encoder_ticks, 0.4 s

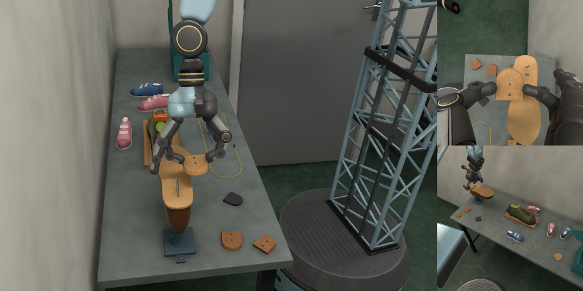R joints -3 67 17 92 26 16 -6, 745 291 236, 7 40 -92, 99 -17 0, 47, tips 0 -37 160, 30 95 176, 0 34 161, -30 95 176. Torso joints 869. Camera 965 1056 818, -28 -78 -56, -95 32 4
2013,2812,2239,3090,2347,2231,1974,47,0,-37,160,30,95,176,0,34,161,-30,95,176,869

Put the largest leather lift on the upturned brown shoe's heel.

1959,2834,2194,3005,2385,2280,1984,32,0,-17,150,30,95,176,0,4,147,-30,95,176,870
